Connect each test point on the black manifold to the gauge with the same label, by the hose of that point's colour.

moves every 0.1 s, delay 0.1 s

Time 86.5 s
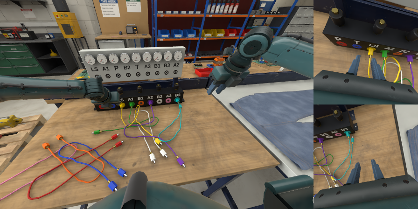C540 R556573346497595530599500512032e616535285 L435593359494580560600500509032e387524277

R463550493486516499500e472502535 L464462470498505500500e468486453
R462549493486516500500e470507533 L464462470498505500500e470491451
R462548493487515501500e469512531 L464462470498505500500
R465546494488513502500e471514526 L464463471498505500500
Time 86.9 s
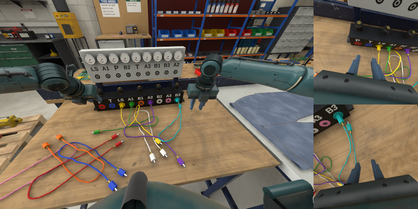C540 R542591344501599512600500491032e607535296 L422578348498581558600500503032e377520262

R474541495491509502500 L464462470498505501500
R484534497495506501500 L464462470499505501500
R493523498 L464462470499505501500
R498513499 L464463471498505500500
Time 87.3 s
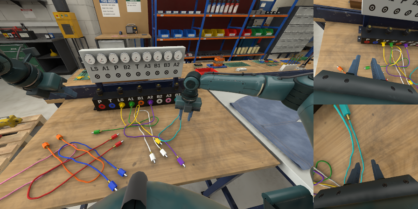C540 R532607342501600500598499479032e597541304 L407563336502582557600500496032e368523242

R500505500 L465464472498504500500
L469467474498504501500
L476475480499503501500
L484484487499502500500
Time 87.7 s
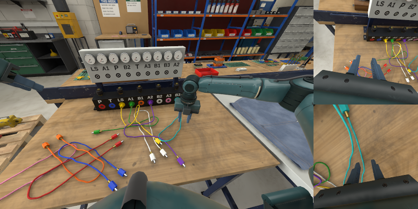C540 R532609342500600500598500479032e597543305 L394548324506583555599500489032e364529230

L491492495499501500500
hold
L499500500
hold
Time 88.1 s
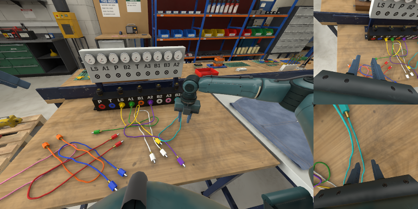C540 R532609342500600500598500479032e597543305 L391545322507584554599500488032e364530228

hold
R497501501
R494503501499500500500
R493509501
R494514501
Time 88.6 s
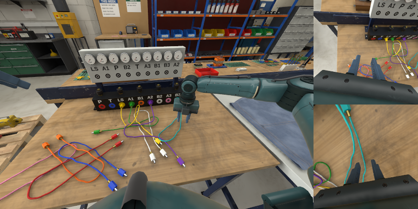C540 R530610342500600500598500479032e595544306 L391546322507584554599500488032e364530228

R497517501
R499516500
R500512500
R500508500
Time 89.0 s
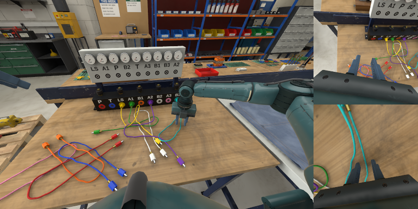C540 R529617343500600499598500479032e594547307 L391546322507584554599500488032e364530228

hold
hold
hold
R500503500500499500468
hold
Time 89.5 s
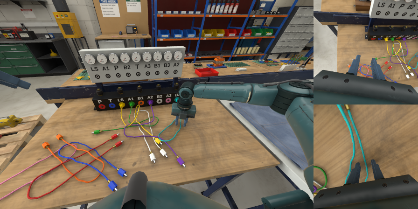C540 R529617343500600500598500479032e594547307 L391546322507584554599500488032e364530228

hold
hold
hold
R503502500499501499500
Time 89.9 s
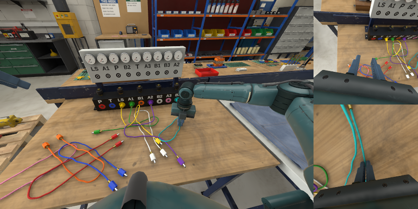C540 R529617343499600500598501480004e594547307 L391546322507584554599500488032e364530228

hold
hold
hold
R505501499
R508500497
